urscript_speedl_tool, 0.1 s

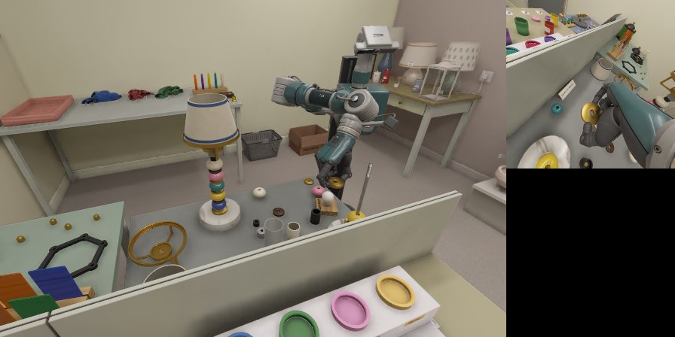R 219 393 555, 9 98 -16, -88 0 -48, 25, tips 16 20 107, 17 74 107, 6 45 63, -10 42 56, -22 42 51. Base. Camera 659, -1 52 86, 100 1 0

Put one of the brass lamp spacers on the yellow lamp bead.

speedl(in_tool([0.022, -0.195, -0.169, -0.07, -0.02, 0.25]), a=5)
rq_move(229)
set_thumb([0.000, 0.000, 0.000])
set_index([0.000, 0.000, 0.000])
set_middle([0.000, 0.000, 0.000])
set_ring([0.000, 0.000, 0.000])
set_little([0.000, 0.000, 0.000])
set_base([0.000, 0.000, 0.00])
